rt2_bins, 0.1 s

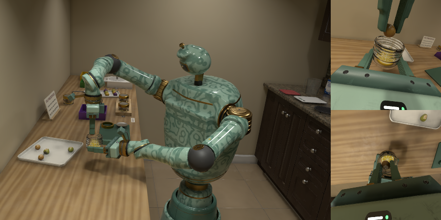R 552 -129 1070, 0 -1 -100, -48 -88 1, 23. L 540 -127 998, 57 -81 -12, -82 -58 1, 62. Base. Camera 1154 951 1596, -64 -70 -32, -75 65 10

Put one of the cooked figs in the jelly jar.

0 128 128 126 128 128 128 205 128 128 128 128 128 128 134 128 128 128
